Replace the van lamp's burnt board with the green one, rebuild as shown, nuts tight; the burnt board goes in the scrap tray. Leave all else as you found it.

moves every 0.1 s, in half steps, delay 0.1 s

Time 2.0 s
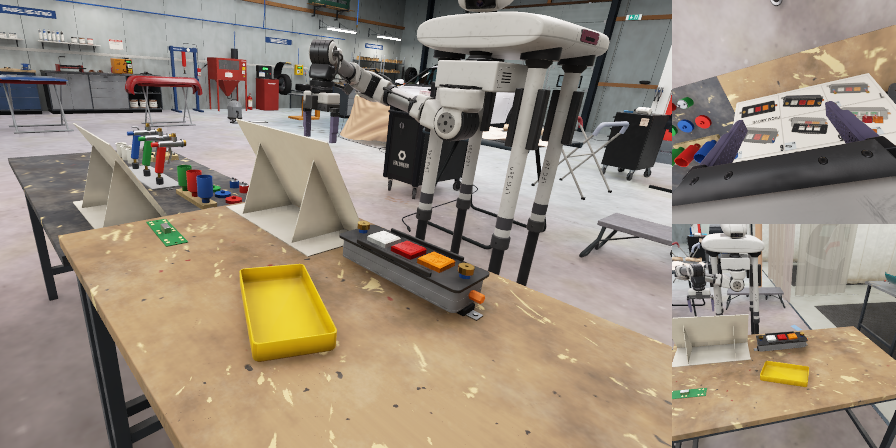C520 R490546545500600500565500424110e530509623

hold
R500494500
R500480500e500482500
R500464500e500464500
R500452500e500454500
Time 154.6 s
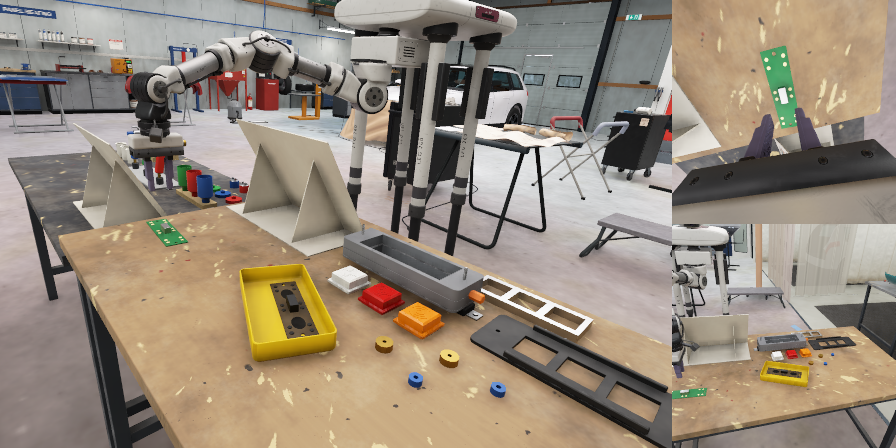C520 R396575486500600500421500439031e444491559

R500568500e484554505
R500562500
R500544500
R500522500
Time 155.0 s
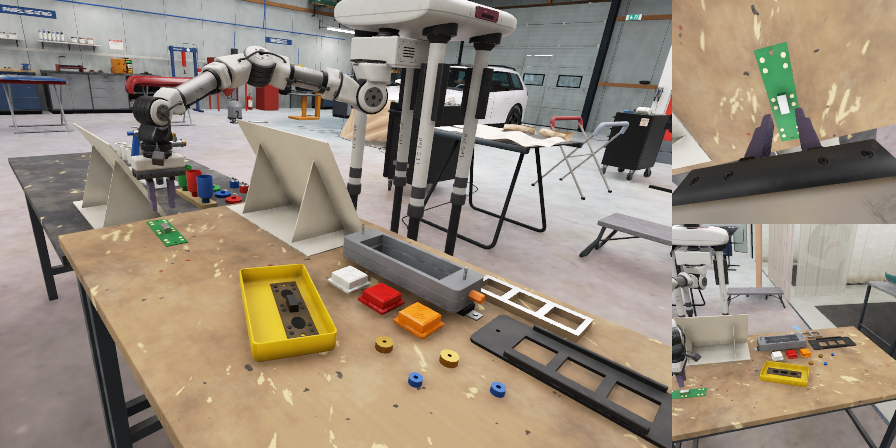C520 R396587486500600500421500439031e442500559

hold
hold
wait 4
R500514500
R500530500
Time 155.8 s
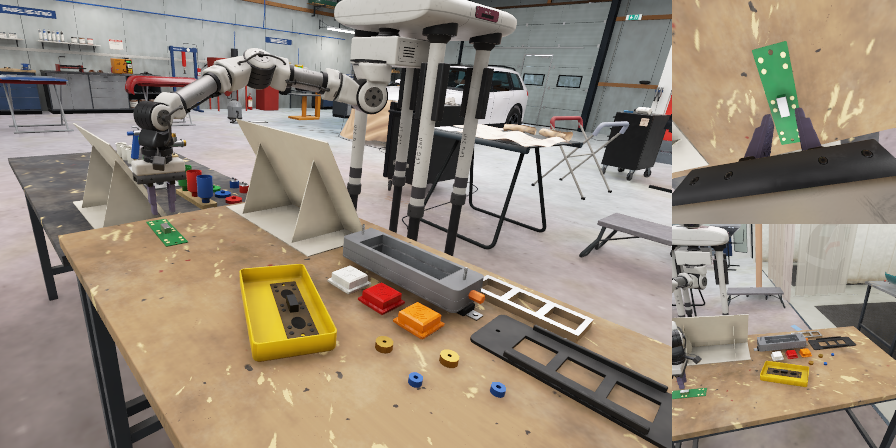C520 R396589486500600500421500439031e442501559

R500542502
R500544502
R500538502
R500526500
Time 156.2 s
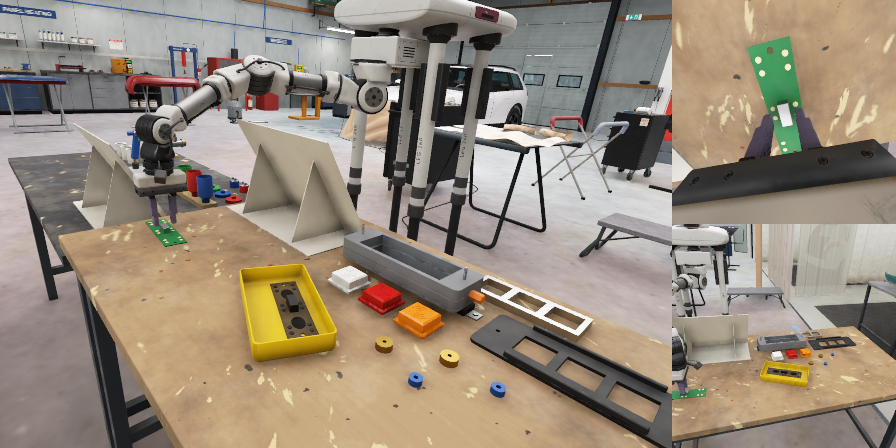C520 R396597487500600500421500439031e442506558

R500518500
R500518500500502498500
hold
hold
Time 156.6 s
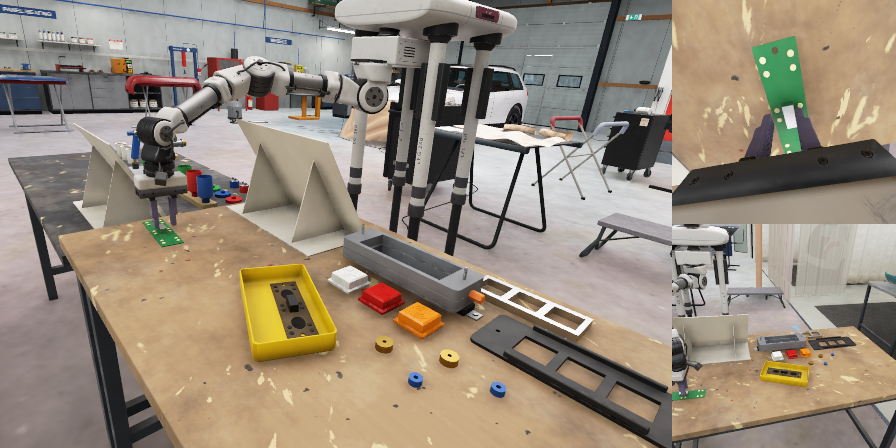C520 R396597487499600499420499440030e442506558

R500506500
R500490500
R500468500
R498448500
R492456498
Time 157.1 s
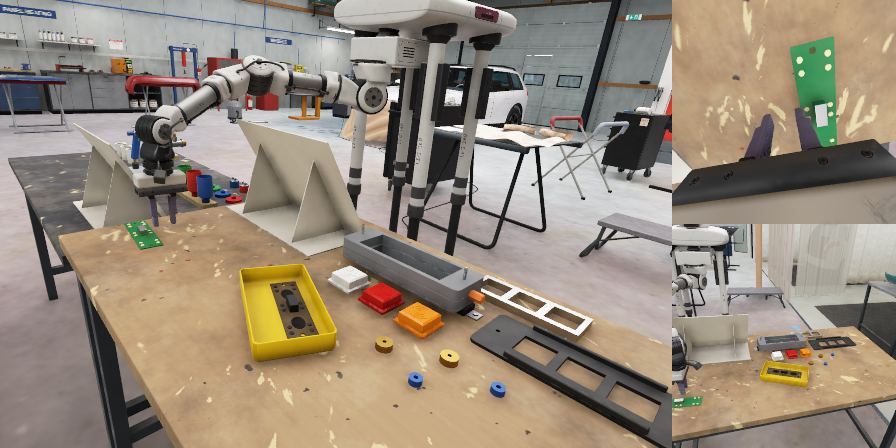C520 R396593487500600500420500440031e442503559

R486476495
R490492495
hold
hold
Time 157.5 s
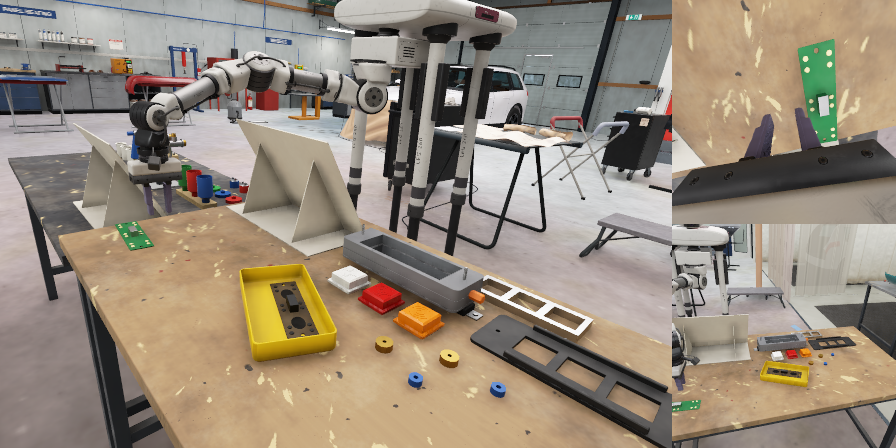C520 R394588486500600500420500440031e442502558

R500500500
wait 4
R498500500 B500501500
R496500504 B500502500
R494500506 B500504500
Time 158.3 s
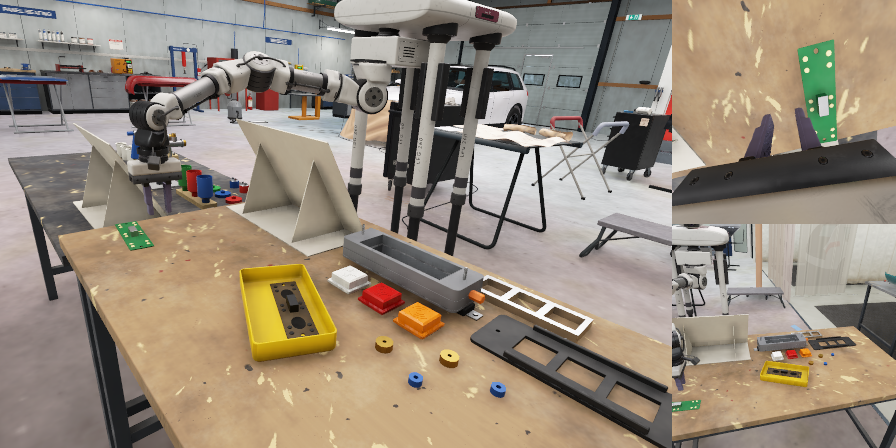C520 R394588486500600500420500440031e442503558

R492500508 B500506500
R491500511 B500507500
R489500513 B500508500
R487500515 B500510500
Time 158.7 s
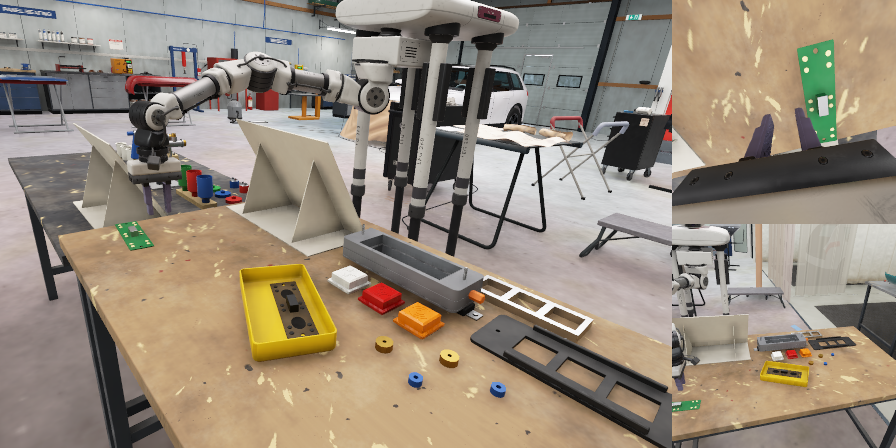C520 R394588486500600500420500440031e444503557

R485500517 B499511500
R485500517 B499512500
R483500519 B500513500
R479500521 B500515500
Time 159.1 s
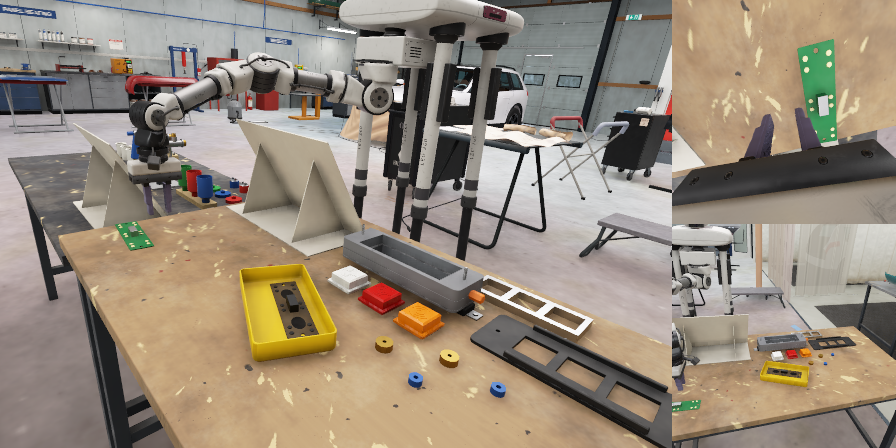C520 R394588486500600500420500440031e446503555

R479502523 B500515500
R479502523 B500516500
R479500525 B500516500
R477500525 B499517500
